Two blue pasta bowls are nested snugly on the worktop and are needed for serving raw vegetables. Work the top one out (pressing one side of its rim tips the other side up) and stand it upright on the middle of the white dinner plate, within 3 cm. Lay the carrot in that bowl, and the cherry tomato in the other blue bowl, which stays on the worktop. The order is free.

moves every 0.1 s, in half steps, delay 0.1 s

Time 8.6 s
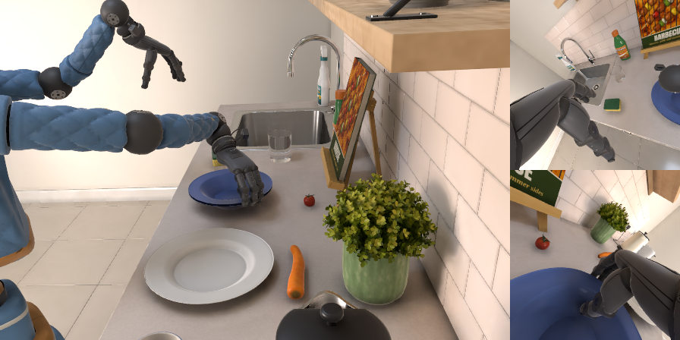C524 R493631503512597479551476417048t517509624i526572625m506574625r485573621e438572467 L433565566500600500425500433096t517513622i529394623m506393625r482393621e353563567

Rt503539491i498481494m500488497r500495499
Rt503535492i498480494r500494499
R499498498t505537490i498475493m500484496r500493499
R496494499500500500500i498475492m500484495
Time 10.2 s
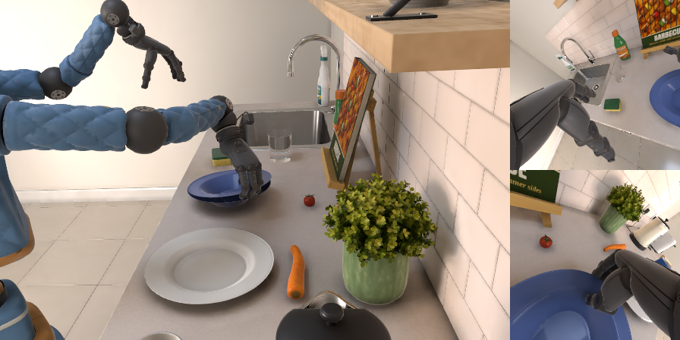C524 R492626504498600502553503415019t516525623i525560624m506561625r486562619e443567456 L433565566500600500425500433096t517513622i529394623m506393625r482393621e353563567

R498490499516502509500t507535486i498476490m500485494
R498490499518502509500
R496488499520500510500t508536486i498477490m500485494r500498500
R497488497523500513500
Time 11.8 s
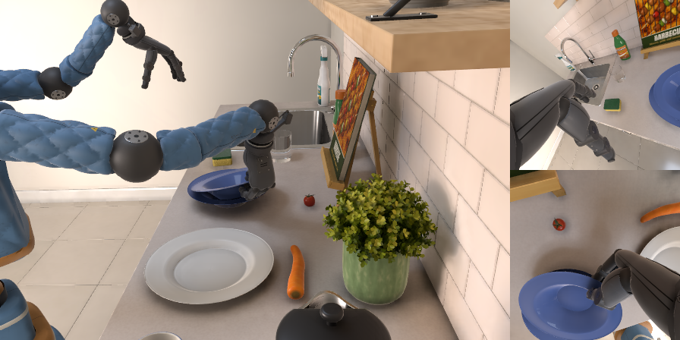C524 R494620502456556570529583453000t517534623i524548624m506550624r487557619e445571430 L433566566500600500425500433096t517513622i529394623m506393625r482393621e353563567

R503484488532502519500
R501480488532500519500m500487492r500499500
R501468490525500513500
R500450494512500508500
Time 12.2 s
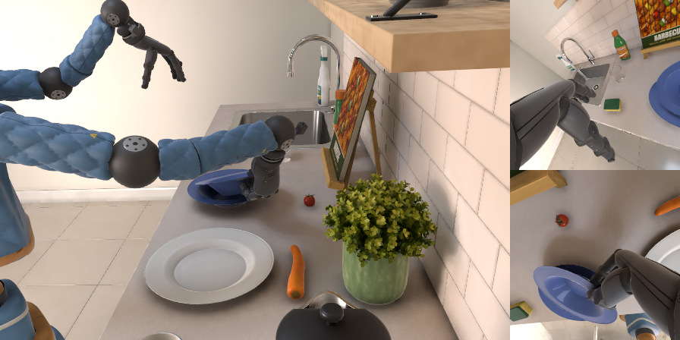C524 R495617499450531581516595473000t517533623i524547624m506551624r487556619e445574429 L433566566500600500425500433096t517513622i529394623m506393625r482393621e353563567

R497434497
R494428498i499485492r500499500
R494434498
R496444501
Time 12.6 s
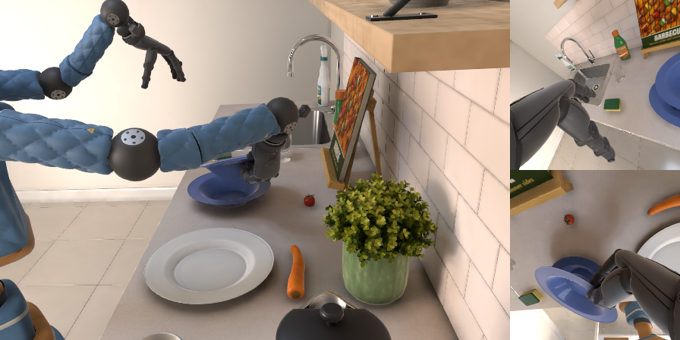C524 R496603499449529581515596475000t517533623i524547624m506551624r487555619e446570428 L433565566500600500425500433096t517513622i529394623m506393625r482393621e353563567

R496462501
hold
hold
hold
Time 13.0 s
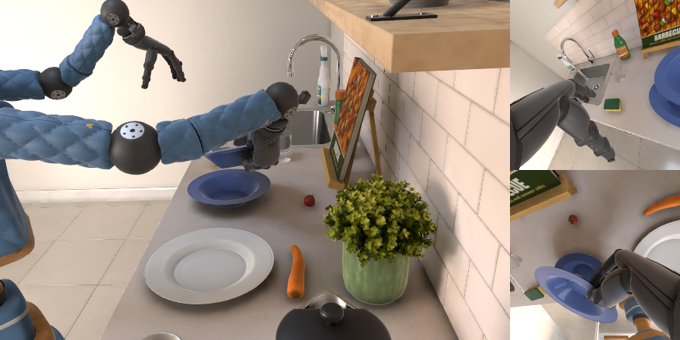C524 R496598499449529581515596475000t517533623i524548624m506551624r487555619e446567428 L433566566500600500425500433096t517513622i529394623m506393625r482393621e353563567

R494494500504500501500
hold
Rt503534484r500499500
hold
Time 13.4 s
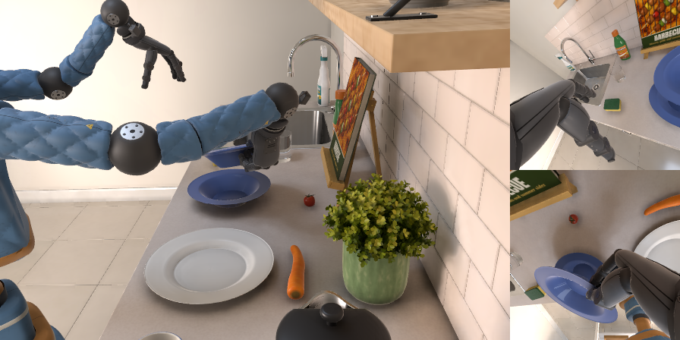C524 R496598499449528581515596476000t517533623i524547624m506551624r487555619e446567428 L433566566500600500425500433096t517513622i529394623m506393625r482393621e353563567

hold
R494494500
hold
hold
hold
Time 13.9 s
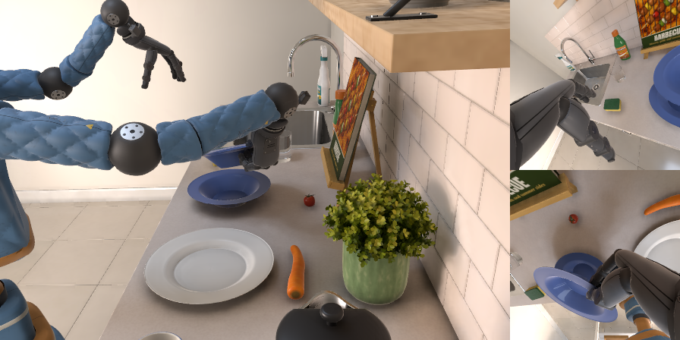C524 R495598499449528581515596476000t517533623i524547623m506551624r487554619e446567428 L433566566500600500425500433096t517513622i529394623m506393625r482393621e353563567

R489482472504498501500e500490479
R485470444504496501500i499486493m500486492r500499500
R479462419504496501500
R477464406502494501500
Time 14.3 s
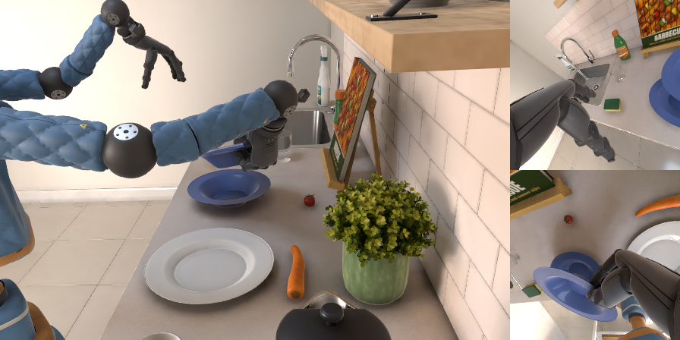C524 R494594491448528581515596477000t517533623i524547623m506551624r487554619e446566422 L433565566500600500425500433096t517513622i529394623m506393625r482393621e353563567

R476470400502492501500
R475476397503492503500
R473486397503492503500
R475496395502492501500
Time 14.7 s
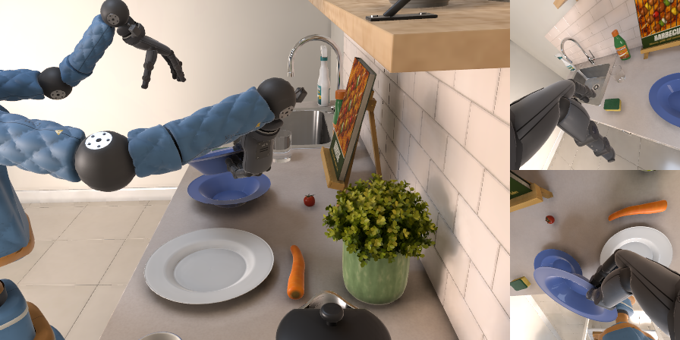C524 R489589468444528578516596477000t517533623i524547624m506551624r487553619e442564405 L433566566500600500425500433096t517513622i529394623m506393625r482393621e353563567

R475508397502492501500
R476518400502494501500
R478534409502494501500t503533484m500485491r500499500
R480548417501492502500
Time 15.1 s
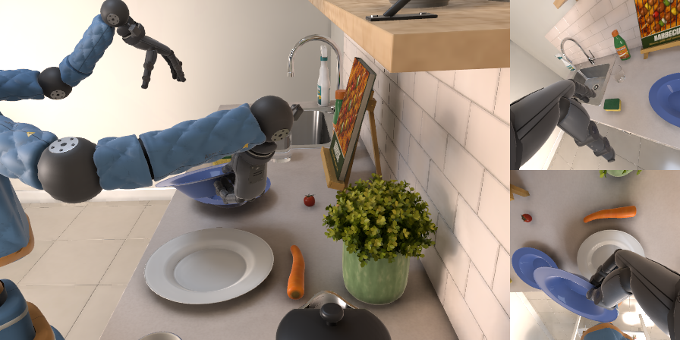C524 R485593445440528575518596478000t517533623i524547624m506551624r487553619e435561391 L433565566500600500425500433096t517513622i529394623m506393625r482393621e353563567

R482560437501492502500
R487562457502494501500
R490556476
R493544488
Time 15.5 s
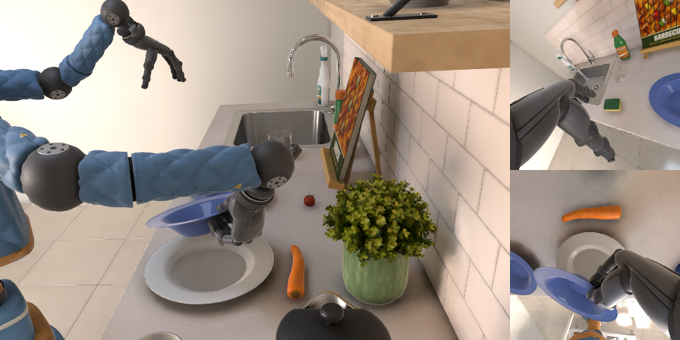C524 R483607432436528572519596479000t517533623i524547624m506551624r487552619e431561386 L433566566500600500425500433096t517513622i529394623m506393625r482393621e353563568

R498536491
R502530492t502533484i499487493r500499500
R505524489498500499500
R506520487497500497500
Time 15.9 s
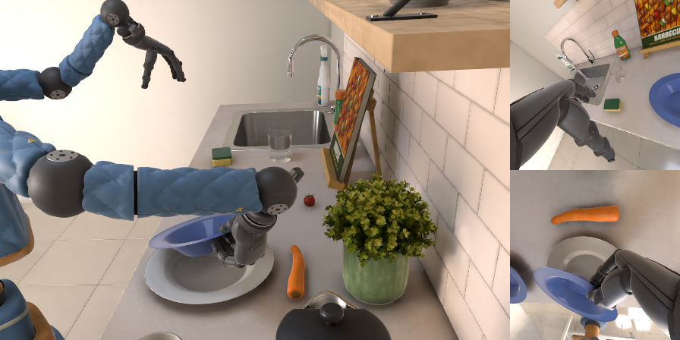C524 R484616430436528572519596479000t516533623i524547623m506551624r487552619e432564387 L433566566500600500425500433096t517513622i529394623m506393625r482393621e353563568

R506518485492500492500
R506518485488500490500
R506518485485500487500
R507518490483500485500
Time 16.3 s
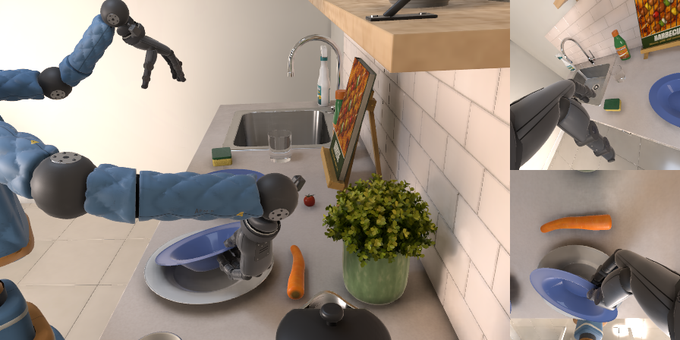C524 R486622427438538569525592471000t515534623i524547623m506551624r487551619e432565388 L433565566500600500425500433096t517513622i529394623m506393625r482393621e353563568

R505518491483500485500
R502520492483500485500t504530486m500484490r500498500
R502518492485500485500
R500516494487500488500
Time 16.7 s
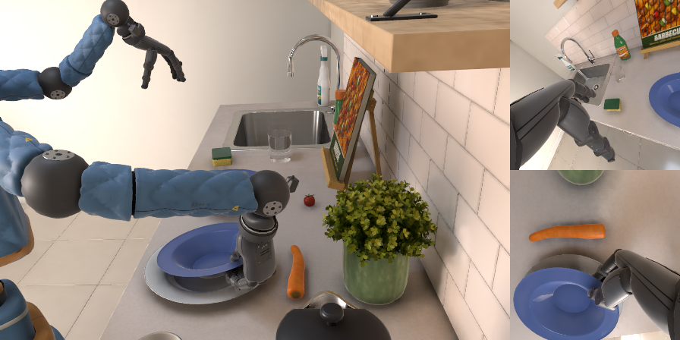C524 R489628425444554563536584460000t515536622i524549624m506550623r487551620e431564386 L433566566500600500425500433096t517513622i529394623m506393625r482393621e353563568

R499512498490500491500i499484492r500497499
R499508498
R498502499497500497500
hold
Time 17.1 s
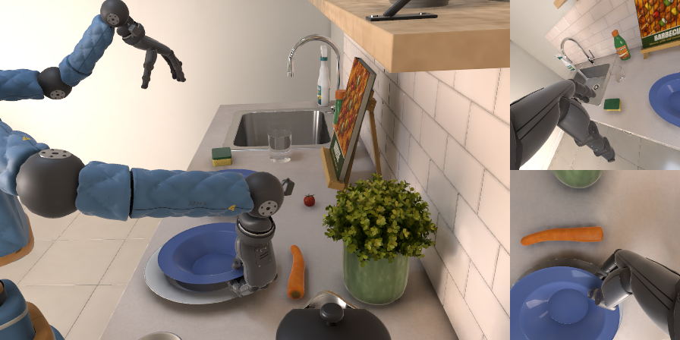C524 R489631424447560560540580455000t515536622i524550624m506550624r487551620e430563384 L433566566500600500425500433096t517513622i529394623m506393625r482393621e353563568

Rt504528487i498483492r500496498
R496498499
R496498499497500497500t503521492i499487494m500488493r500497499
R496496501t501508498i500495498m500496498r500499500
R496494499t500499500i500501500m500501500r500501500
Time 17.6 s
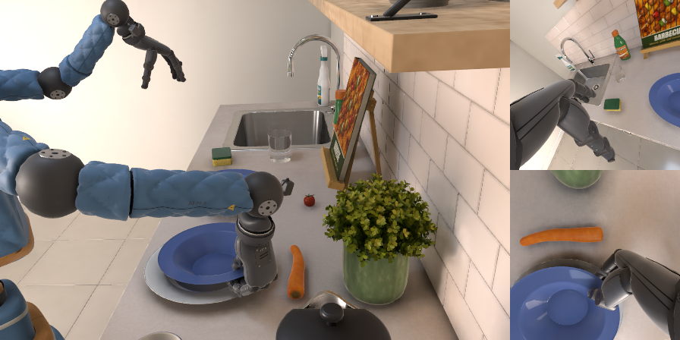C524 R489631424447561559541579455000t515535622i524550624m506550624r487551620e430563384 L433566566500600500425500433096t517513622i529394623m506393625r482393621e353563567

R499494498i500501500m500501500r500502500
R502492494t500499499i500501499m500502499r500502500
R510492486t500498499i500501499m500502499r500502500
R517492478t500495500i501507499m500507499r499507500
